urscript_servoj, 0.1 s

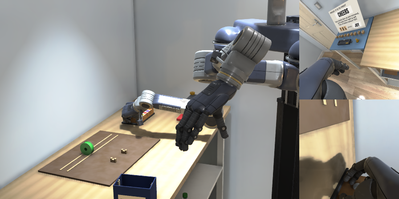R joints 82 24 -47 83 -25 -60 -7, 334 -666 30, -43 -59 -69, 81 -59 0, 25, tips 16 27 125, 24 66 125, 6 68 127, -10 40 66, -22 39 60. L joints -18 100 69 88 -64 -98 -65, 533 361 339, 0 0 -100, -100 0 0, 96, tips 15 12 123, 21 -106 124, 4 -106 125, -13 -107 122, -28 -104 102. Torso joints 577. Base. Camera 963 1092 682, -37 -89 -28, -92 39 -3
servoj([1.4379, 0.4175, -0.8120, 1.4427, -0.4412, -1.0439, -0.1275]) # right
rq_move(188) # right
set_thumb([0.016, 0.027, 0.125]) # right
set_index([0.024, 0.066, 0.125]) # right
set_middle([0.006, 0.068, 0.127]) # right
set_ring([-0.010, 0.040, 0.066]) # right
set_little([-0.022, 0.039, 0.060]) # right
servoj([-0.3137, 1.7443, 1.2017, 1.5370, -1.1210, -1.7023, -1.1282]) # left
rq_move(0) # left
set_thumb([0.015, 0.012, 0.123]) # left
set_index([0.021, -0.106, 0.124]) # left
set_middle([0.004, -0.106, 0.125]) # left
set_ring([-0.013, -0.107, 0.122]) # left
set_little([-0.028, -0.104, 0.102]) # left
set_torso([0.577])
set_base([0.000, 0.000, 0.0000])

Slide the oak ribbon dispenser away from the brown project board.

servoj([1.4505, 0.4261, -0.8047, 1.4324, -0.4312, -1.0275, -0.1452]) # right
rq_move(190) # right
set_thumb([0.008, 0.027, 0.124]) # right
set_index([0.023, 0.066, 0.126]) # right
set_middle([0.007, 0.066, 0.126]) # right
set_little([-0.021, 0.039, 0.059]) # right
servoj([-0.3157, 1.7441, 1.2004, 1.5387, -1.1216, -1.7025, -1.1281]) # left
